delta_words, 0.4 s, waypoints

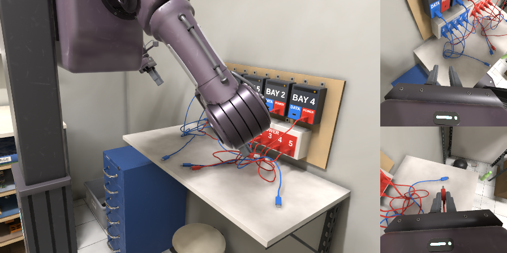R 180 320 756, 56 76 -33, -51 0 -86, 11. L -128 214 1267, 61 79 -9, -14 0 -99, 26. Base. Camera 453, 2 31 95, 100 -5 0

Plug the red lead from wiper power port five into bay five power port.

R left 2 up 62 away 103 ccw 28 close 11 L right 0 B500500500
